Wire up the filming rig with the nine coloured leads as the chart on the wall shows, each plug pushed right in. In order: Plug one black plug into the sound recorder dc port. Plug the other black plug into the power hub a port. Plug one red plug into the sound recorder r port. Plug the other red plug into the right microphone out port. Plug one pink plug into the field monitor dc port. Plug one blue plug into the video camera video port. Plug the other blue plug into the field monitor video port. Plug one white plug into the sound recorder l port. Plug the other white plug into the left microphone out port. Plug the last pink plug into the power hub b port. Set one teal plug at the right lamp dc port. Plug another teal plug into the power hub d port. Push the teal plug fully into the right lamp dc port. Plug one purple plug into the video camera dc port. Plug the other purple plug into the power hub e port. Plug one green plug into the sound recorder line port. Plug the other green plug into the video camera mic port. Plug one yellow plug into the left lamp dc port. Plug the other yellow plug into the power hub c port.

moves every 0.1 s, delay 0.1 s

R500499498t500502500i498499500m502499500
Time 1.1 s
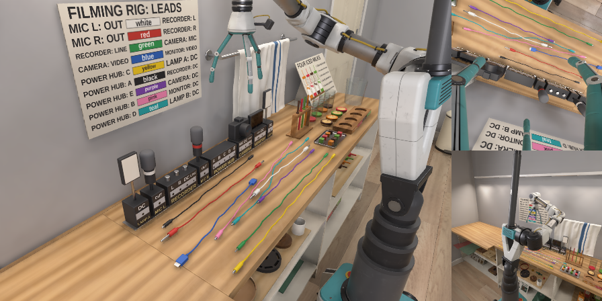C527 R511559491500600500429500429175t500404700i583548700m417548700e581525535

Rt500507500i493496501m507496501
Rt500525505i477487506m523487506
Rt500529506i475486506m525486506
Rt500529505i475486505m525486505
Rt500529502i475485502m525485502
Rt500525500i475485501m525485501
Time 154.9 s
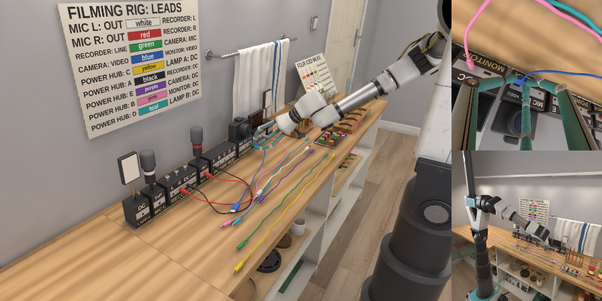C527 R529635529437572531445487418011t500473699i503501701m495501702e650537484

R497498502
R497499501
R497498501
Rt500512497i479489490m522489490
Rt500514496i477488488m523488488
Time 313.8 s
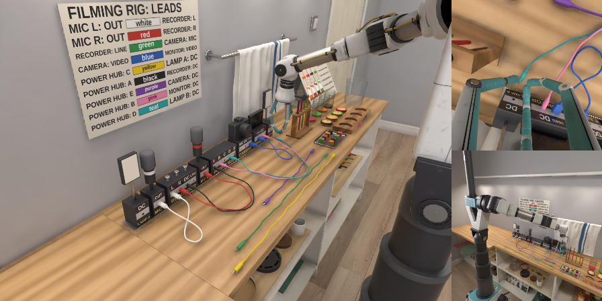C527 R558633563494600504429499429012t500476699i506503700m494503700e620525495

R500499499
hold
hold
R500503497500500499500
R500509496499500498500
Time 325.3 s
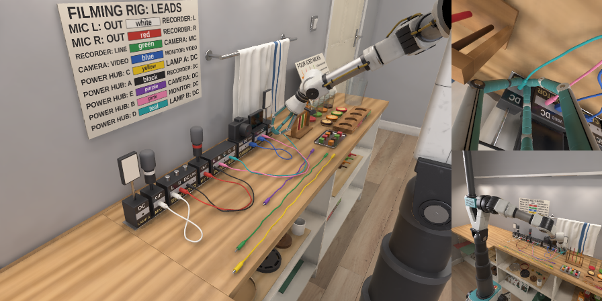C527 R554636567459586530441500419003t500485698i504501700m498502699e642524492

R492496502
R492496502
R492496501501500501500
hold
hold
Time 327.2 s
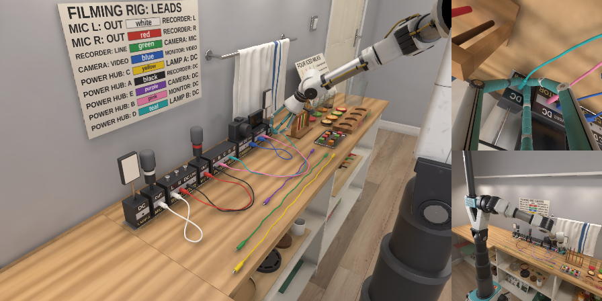C527 R553636568459586530441500419005t500483698i505501700m497502700e641524492

Ri500502499
Rt500497500
hold
Rm500499499
Rt500500501
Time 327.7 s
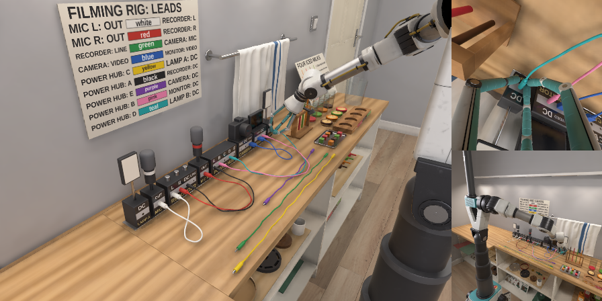C527 R553635568459586530441500419012t500477698i506504699m494504700e641524492

hold
Rm501498499
hold
Rm502498500
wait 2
R501496496m502499500
R502492495
R505485492
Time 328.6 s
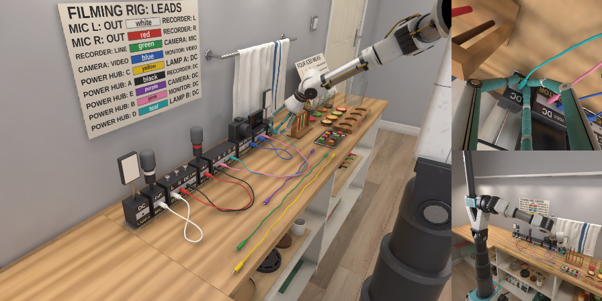C527 R553635568459586530441500419011t500477699i506503699m495503700e642524492

R509479490t500499500m500500499
R515475486500502500500
R520476480499505499500
R523479476496513496500t500499500
R523484474493522494500
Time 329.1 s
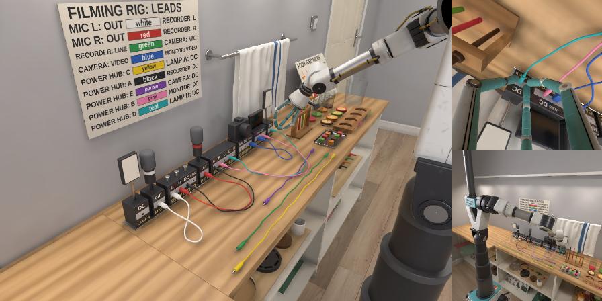C527 R558627564460586531439501421012t500476699i506503699m494503699e650518491

R520490475491532492500
R517495478489538492500
R515498480487542492500
R516500482485543494500
R517501482484543496500
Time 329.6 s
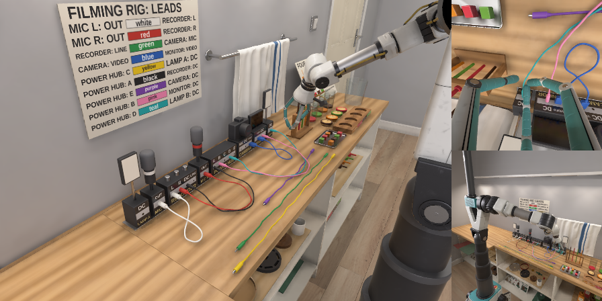C527 R570624553488595530406499465013t500476699i506504699m494503699e651516491

R518501482484542498500
R518501483484542500500
R519503483485540501500e495498502
R522508481488534502500
R523513479491526502500
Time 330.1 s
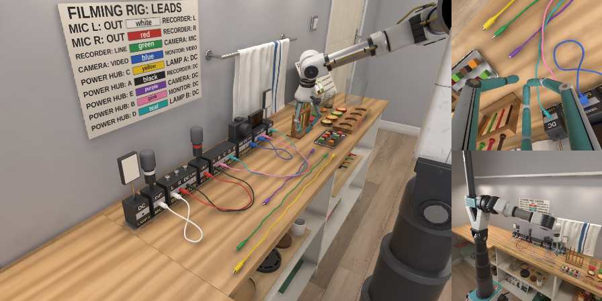C527 R579626544502600508405500530013t500476699i506504699m494503699e649516491

R522514480494518502500
R517512484496511502500
R510507490
hold
hold
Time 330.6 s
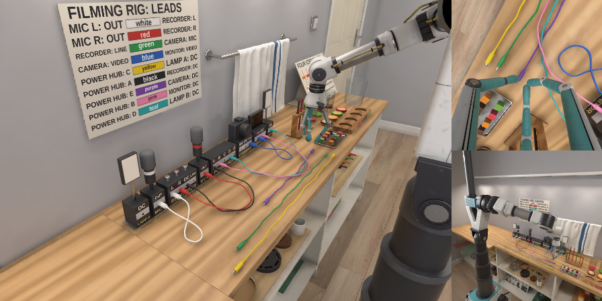C527 R586632537500600500414500550013t500476699i506504699m494503699e653514490

R499499499500500500500
hold
R500499498
R500504498
R501510498
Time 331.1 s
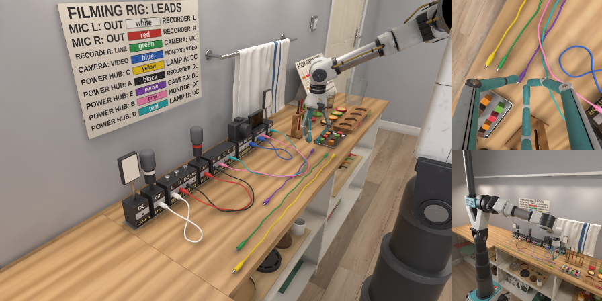C527 R586632537500600500414500550013t500476699i506504699m494503699e653515490

R500518498500501500500
R501522499
R500522498
R500519499
R500513498
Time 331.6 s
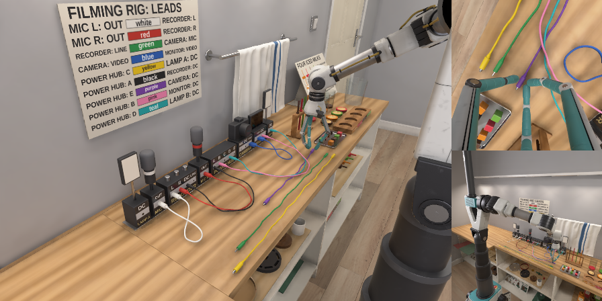C527 R586641537500600500414501551013t500476699i506504699m494503699e649520490

R501509498
R500504499
Rm500501501
Rm500502501
Rt500500501m501503501
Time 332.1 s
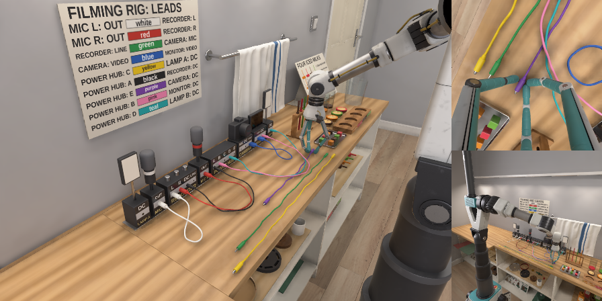C527 R586644537500600500414500551012t500475699i506503699m495502699e649521490

Rt500501501i499500500
Rt500502500m502500500
Rt500505500i496498500m503499500
Rt500505500
Rt500505500
Rt500505500
Rt500505499i494498498m506498498
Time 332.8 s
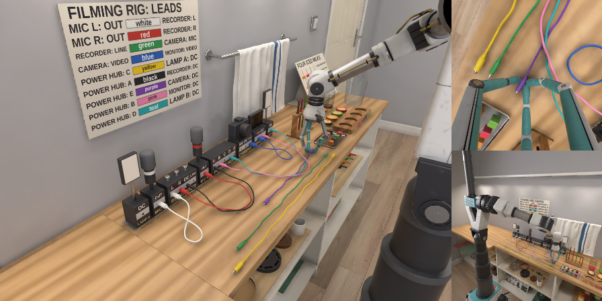C527 R586644537500600500414500551008t500480700i505502700m495502700e648521490

R501502498t500510496i487494494m513493494
R501499498t500516494i480489490m521489490
R501494498i479489490m521489490
R501484498
R500474498
R500471498
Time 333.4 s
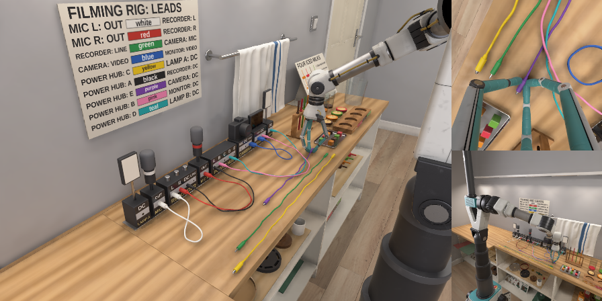C527 R587642537501600500414501551004t500483698i504502699m496502699e650520490

R500475498
R500484499
hold
hold
hold
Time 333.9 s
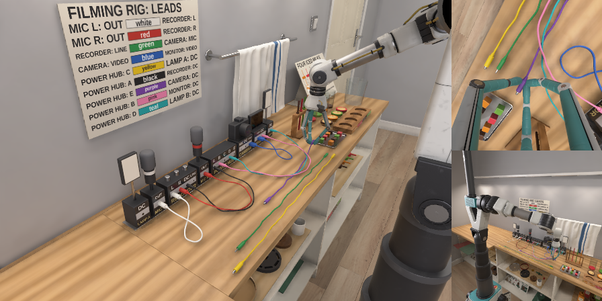C527 R586634537500600500414500551004t500483698i504502699m496502699e653516490

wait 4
R500499499
hold
hold
R505495495500503500500
R510490490500505500500
R517484484500508500500
R521481479500511500500
